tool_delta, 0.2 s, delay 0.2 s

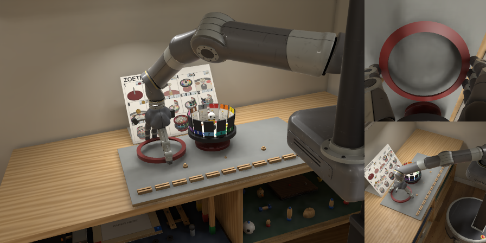R -127 610 1155, -1 100 2, -32 -2 95, 152, tips 0 -108 166, 30 102 170, 0 106 169, -30 103 170. Base. Camera 1414, -3 40 92, 100 7 0

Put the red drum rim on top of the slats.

R493502404500500500500t500506504i500498501m500494503r500498501 B500500500
